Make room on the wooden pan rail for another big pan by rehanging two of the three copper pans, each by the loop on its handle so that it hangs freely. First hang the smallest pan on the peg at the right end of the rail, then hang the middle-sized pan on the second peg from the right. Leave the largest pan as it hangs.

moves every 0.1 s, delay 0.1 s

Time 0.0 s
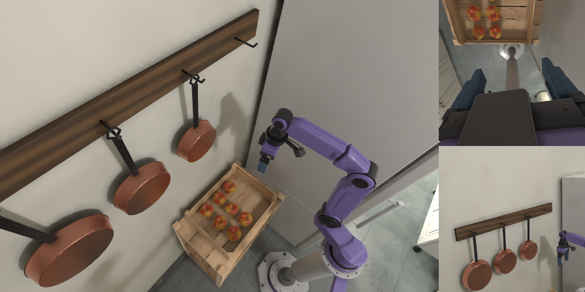C555 R545677363500600500551500586094e601638329

hold
R498498500501500501500
R495494499503500504500
R489488498505501507500
R484482498508501511500
R481478499510502513500
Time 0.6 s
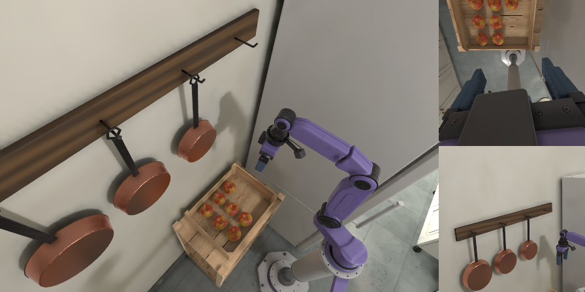C555 R541672362489599508552499586094e603638327

R479476498511502514500
R479476498511501515500
R479475498511501515500
R479475498511502514500
R479474498511502514500
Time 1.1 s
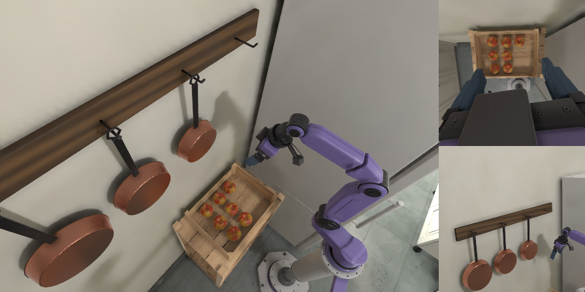C555 R529658361463589528555496583094e606637322

R480474498510502515500
R480474498511501515500
R480474497511501515500
R480474497511502515500
R480474497511502514500
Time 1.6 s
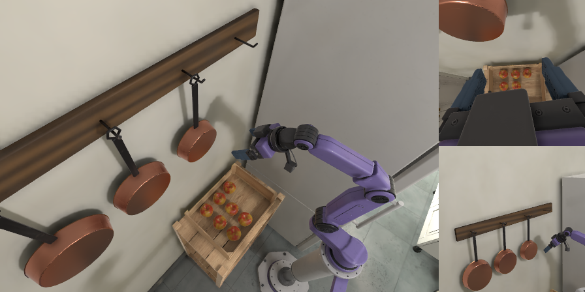C555 R518643359442567546559496581094e608638318

R480473497511501514500
R481472498511501515500
R482473497511502515500
R481473496511502514500
R481472496511501514500
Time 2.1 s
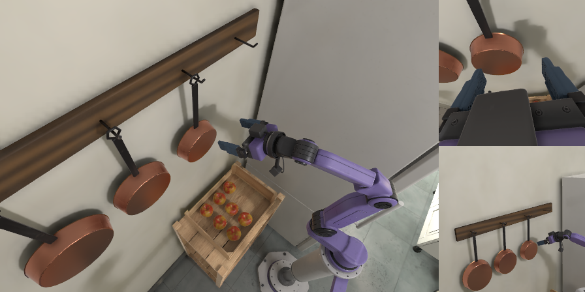C555 R507628357429538559563496578094e607638314

R482472497511502515500
R482472497511502515500
R483473496511501514500e490499496
R484474496510501514500e489499497
R487479497508501512500
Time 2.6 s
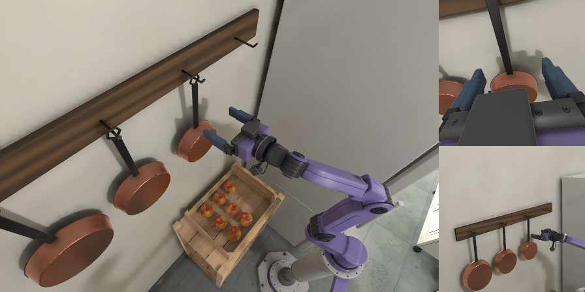C555 R497613355425505565566499576094e601638311

R491485498506501508500
R495491499504501504500
hold
hold
R500500500500500500460
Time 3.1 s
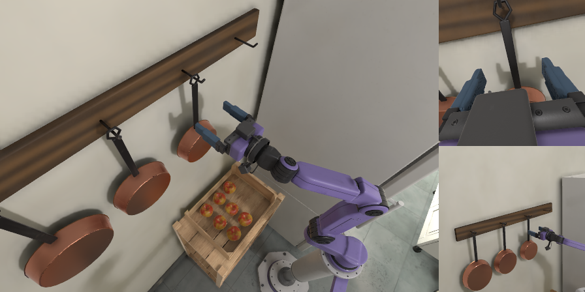C555 R495608354425495566566500575094e599638310

R497498503500500500460
R493494507500500500460
R486490512500500500460
R481487516500500500482
R479487518
R481490518
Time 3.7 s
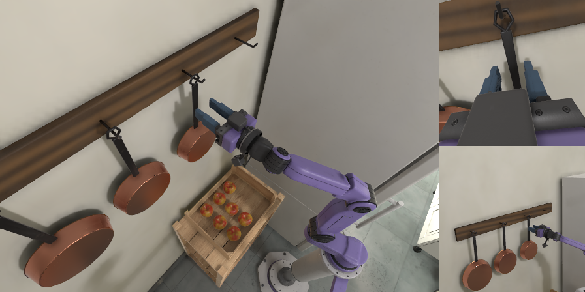C555 R488603360425495566566500575040e587638314

R485495514
R490498509
R495499504
hold
hold
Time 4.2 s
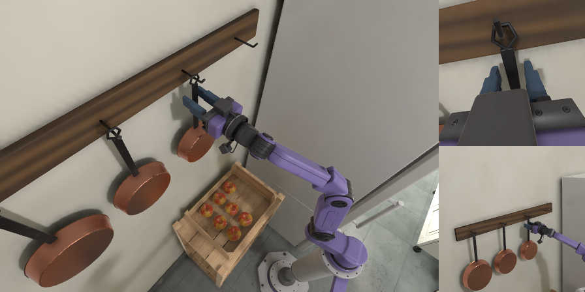C555 R481601366425495566566500575040e580640316

R500500500500499500460
R500500500
hold
hold
hold
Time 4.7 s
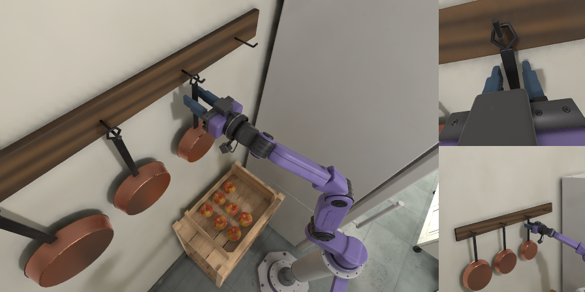C555 R481601366425495566566500575017e580639316

hold
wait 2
R501497499
R503494497
R506493494
R509494492
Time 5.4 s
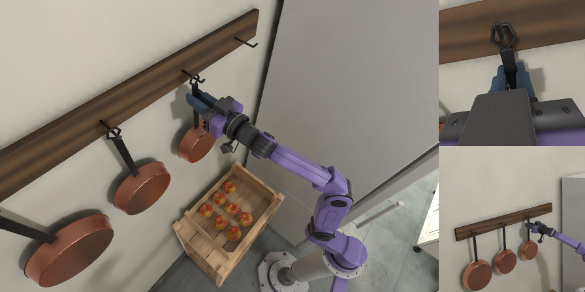C555 R483600364425495566566500575018e581639316

R509494492
R509493493
R507493494
R506493495
R507492494
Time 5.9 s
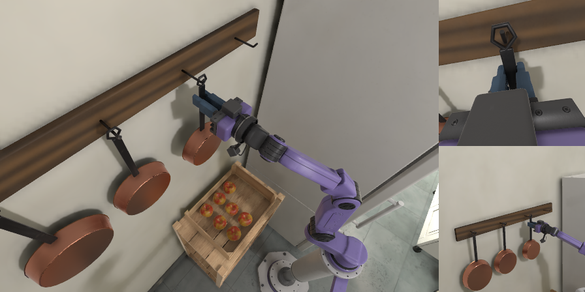C555 R487597361425495566566500575018e584638314

R508494493
R510496491
R515498491
R524498498
R532499509
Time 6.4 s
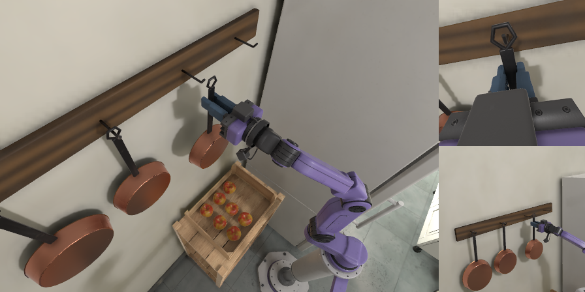C555 R495596357425495566566500575018e593638312

R535499523
R535499533
R535499538
R535498538
R534498538
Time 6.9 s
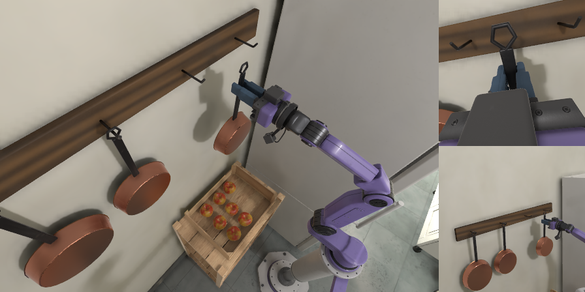C555 R514596375425495566566500575018e609638318

R532499537
R524499536
R515499534500501500500
R505499525
R498499514
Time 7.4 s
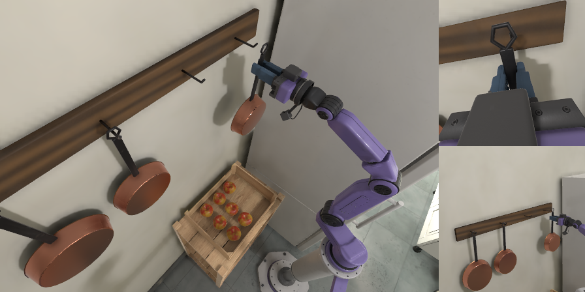C555 R525596394425495566566499575018e614637326

R496498505
hold
R500499500
hold
hold
R498500502
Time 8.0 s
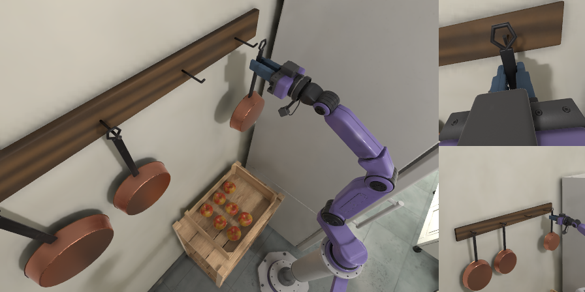C555 R524596395425495566566500575018e612637327

R495501505
R493501507
R493501507
R493503506
R494505505
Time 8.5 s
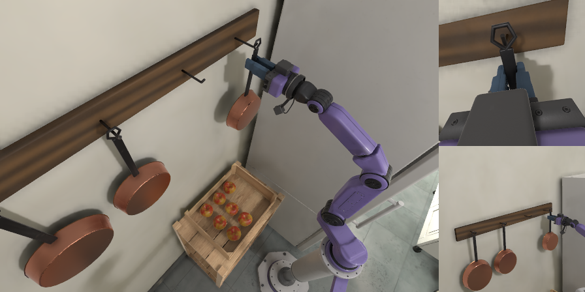C555 R520597399425495566566500575018e609638329

R494505504
R494504505
R493502506
R492500507
R492501507
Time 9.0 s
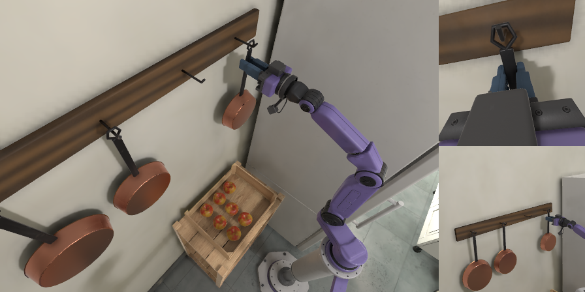C555 R516600402425495566566500575018e606638331

R494504506
R497504502
R499504501
R500502500
hold
hold
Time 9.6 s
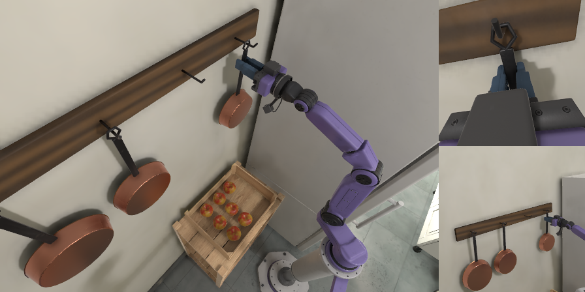C555 R515601403425495566566500575018e605638332

R500499500500500500500
hold
hold
hold
R500499500
hold
hold
hold
R500500500500500500532
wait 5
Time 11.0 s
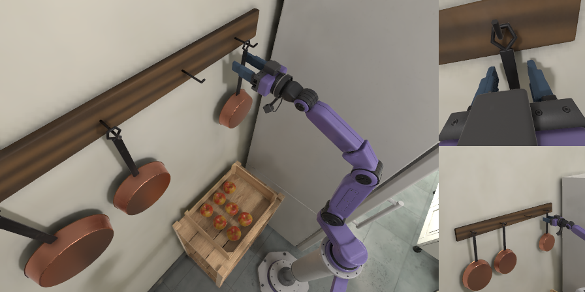C555 R515601403425495566566500575050e605638332

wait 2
R505502496500500500505
R510503490500500500518
R516502479
R518503469500500500535
R507504460501500501500
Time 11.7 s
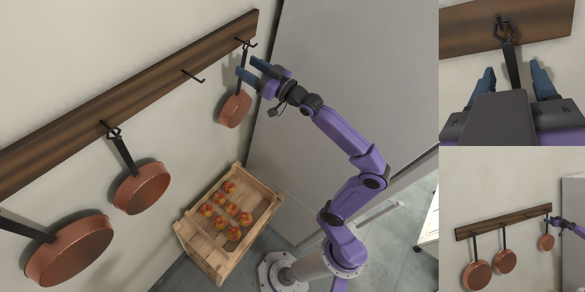C555 R520602397425494566566500575082e613638324

R491505456502500502509
R477507457502500503500e491503470
R469508460502500503500e484501477
R465507461502500503500e479500476
R464507461502500503500
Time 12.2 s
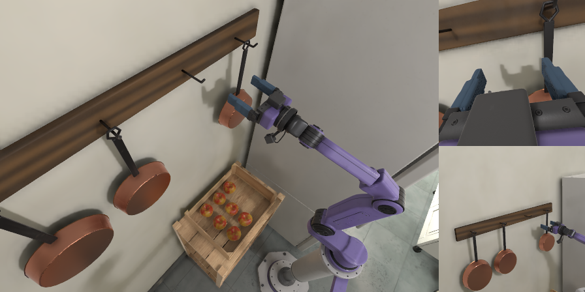C555 R511606373426489566566500575094e608638307

R465507461503500502500
R465507461503500502500
R465507461502499503500
R465507461502499503500
R465507462503500503500
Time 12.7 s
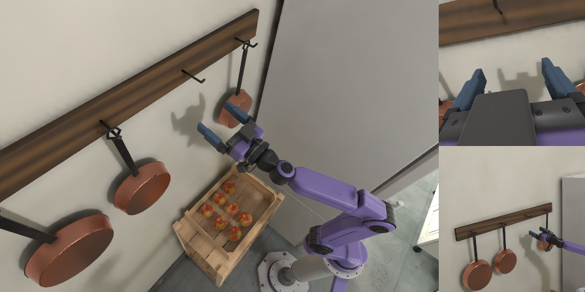C555 R492610352426482565566500575094e596638299

R465507462503500503500
R465507462502499503500
R464507463502499503500
R462507465503500502500
R461507467503500502500
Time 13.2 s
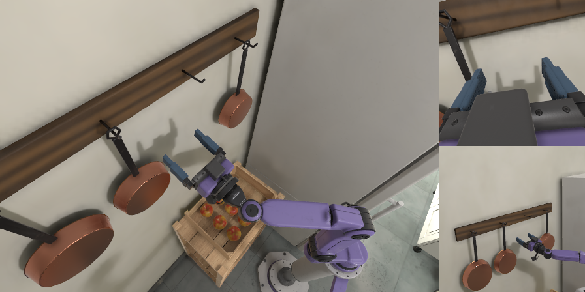C555 R472614330427475564566500575094e578639294

R462507471502500502500
R466506476502500502500
R475505484
R485503491
R493501496
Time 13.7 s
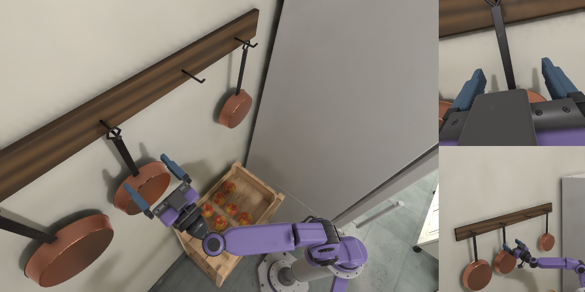C555 R455617317429471563566500575094e561645288

hold
R500500500
hold
R500500501500500500460
R498499503500500500460
R494498506500500500460
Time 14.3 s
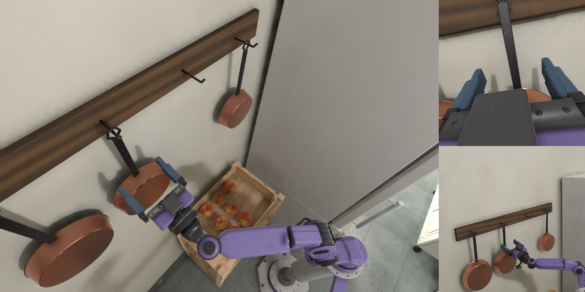C555 R454617317428471563566500575094e561645289

R490497510
R486496513
R484496514500500500470
R486495513
R490496510
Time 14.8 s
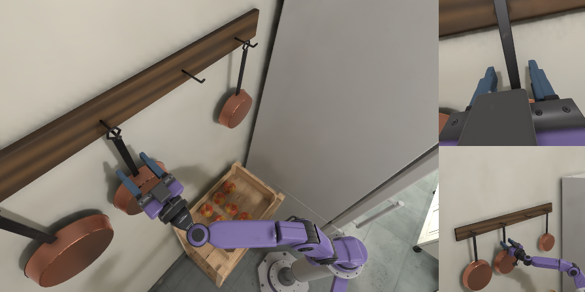C555 R446615323428471564566500575045e552650291

R493498506
R496499503
hold
hold
R500500499500500500460
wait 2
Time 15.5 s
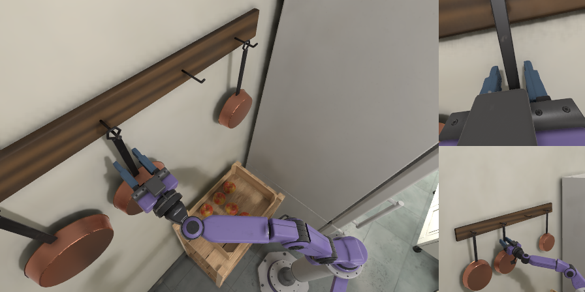C555 R444614325428471563566500575040e549652292

R500500500
hold
hold
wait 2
R501497499
R503495498
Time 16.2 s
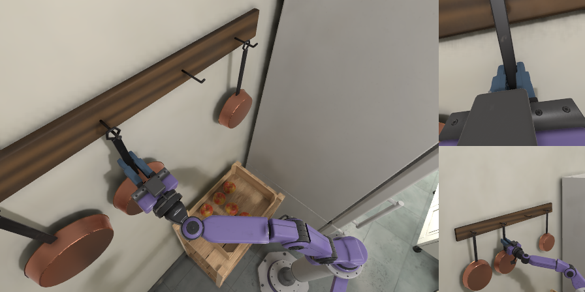C555 R444614325428471563566500575018e549652292

R507494495
R509494493
R509494492
R508494493
R507493494
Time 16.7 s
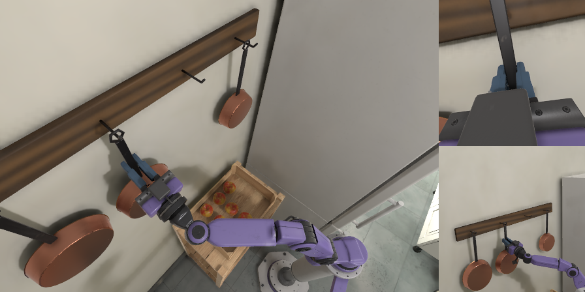C555 R448612321428471563566500575018e553649290

R506493495
R506493495
R507494494
R509496492
R512497492
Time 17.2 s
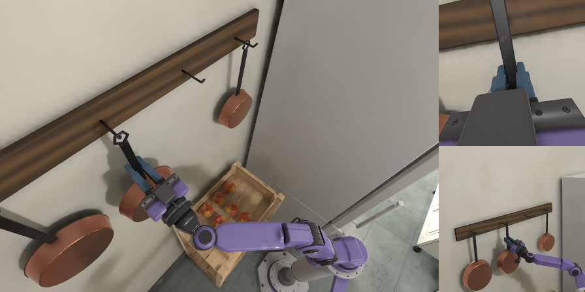C555 R452609318428471563566500575018e557647289

R519498495
R527498502
R531499515
R533499528
R533499535
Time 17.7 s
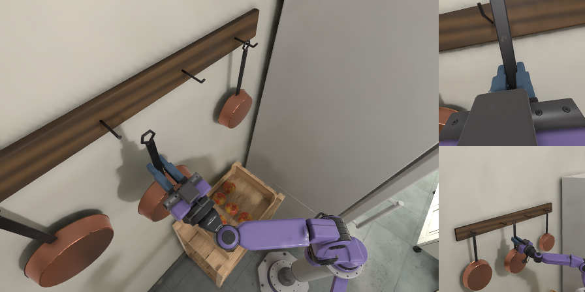C555 R467609323428471563566500575018e574640292

R533499537
R533499537
R533498536
R532498536
R530499536e525500506
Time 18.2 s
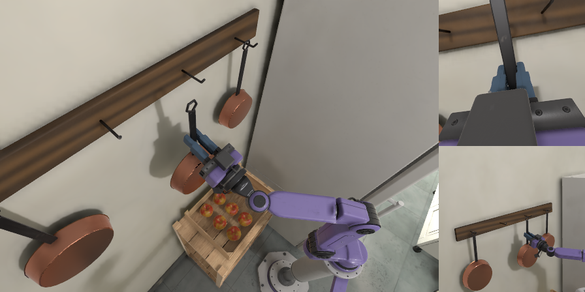C555 R485609343428471563566500575018e592637300

R522499535e516500505
R512499531
R503499522
R497499513
R496499506
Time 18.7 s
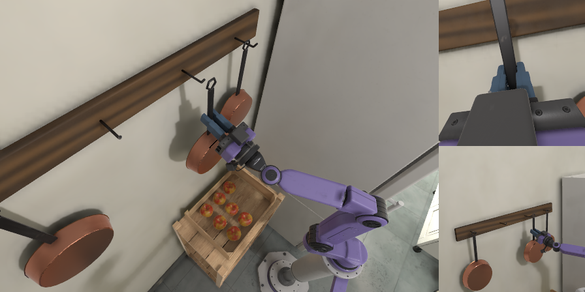C555 R491609358428471563566500575018e595637303

hold
hold
hold
hold
R498499502
R495499504
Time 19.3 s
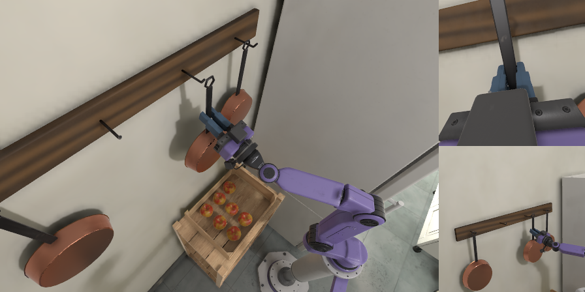C555 R490609359428471563566500575018e594637304

R493500506
R492501507
R493503507
R495504506
R495505505
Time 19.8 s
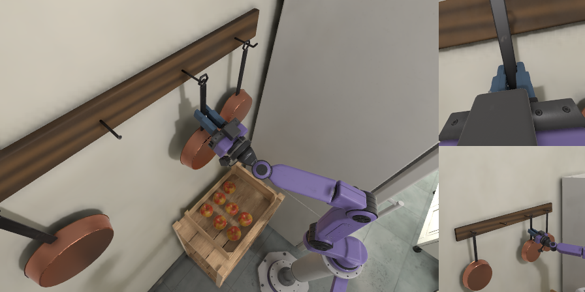C555 R486611362428471563566500575018e591638306

R494505505
R493502507
R492500508
R492501507
R494503505
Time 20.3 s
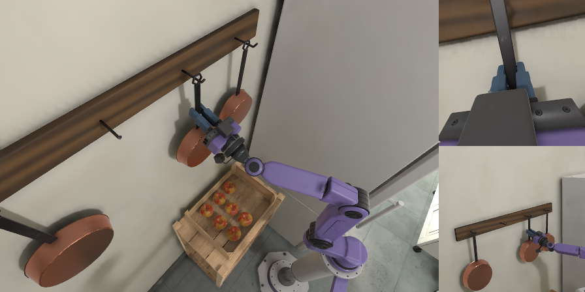C555 R482613365428471563566500575018e586638309

R497504503
R500504502
R500502501
R500501500
hold
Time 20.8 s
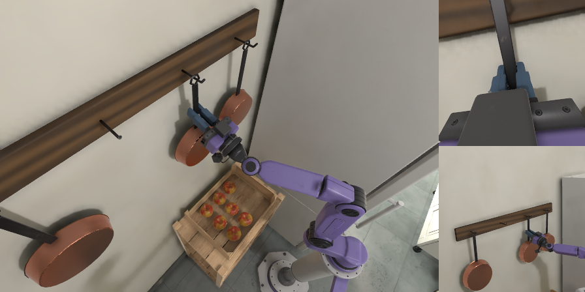C555 R481614366428471563566500575018e586638310

hold
R500499500
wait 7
R500499500500500500532
R500500500
hold
hold
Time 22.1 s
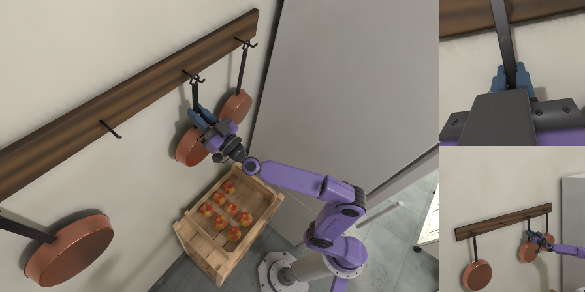C555 R481614366428471563566500575045e586638310

hold
hold
R500501500500500500508
R503502497
R507504493500500500523
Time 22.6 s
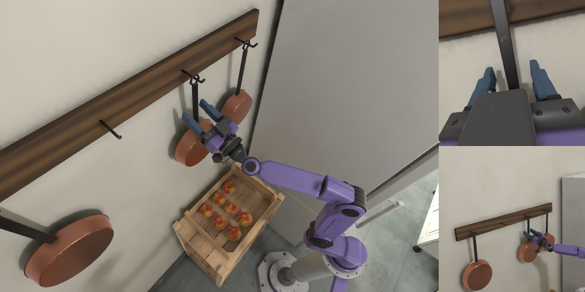C555 R482614366428471563566500575058e587638309

R515506486
R524507478500500500513
R529508473
R530508472
R525507477
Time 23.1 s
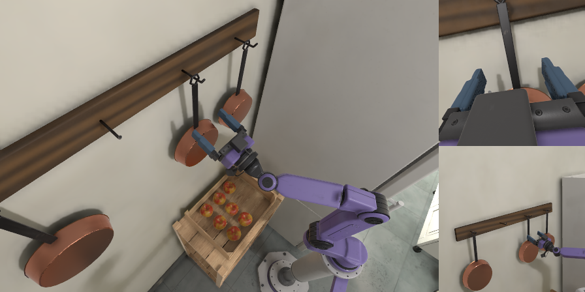C555 R495618354428470563566500575094e602638304

R516505486
R508503492
R503501497
hold
hold
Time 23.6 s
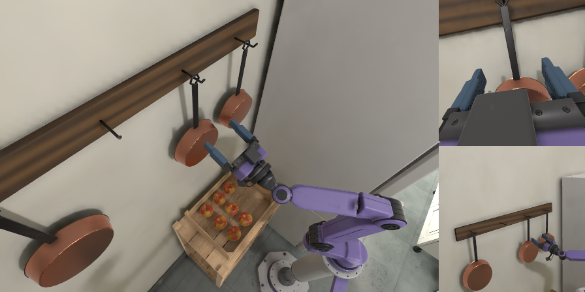C555 R500620350428471563566500575094e607639302

hold
hold
hold
hold
hold
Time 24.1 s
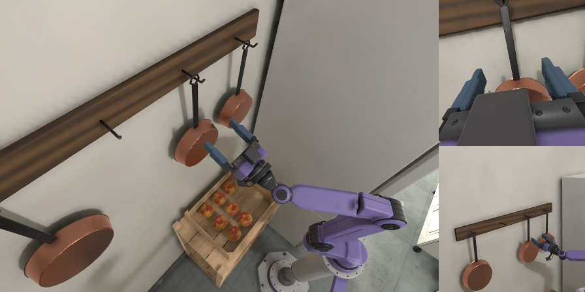C555 R500620350428471563566500575094e607639302

hold
hold
hold
hold
hold
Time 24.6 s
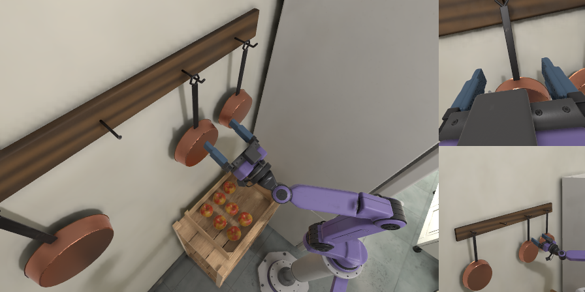C555 R500620350428471563566500575094e607639302

done
